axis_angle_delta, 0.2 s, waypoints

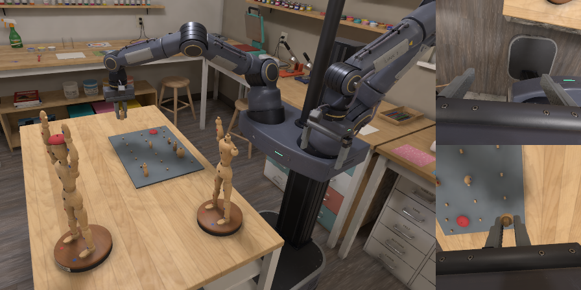R 568 -460 152, 0 0 -100, 99 -11 0, 17. L 240 255 265, 0 0 -100, 0 -100 0, 110. Base. Camera 919 642 707, -53 -67 -52, -81 58 7

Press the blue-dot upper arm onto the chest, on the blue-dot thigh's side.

right position: 0.7 4.0 3.2; rotation: 0.70 0.71 -0.09 0.1; gripper: 0.0
left position: 0.0 0.0 0.0; rotation: -0.47 -0.88 -0.10 0.1
base: 0.0 0.1 0.0
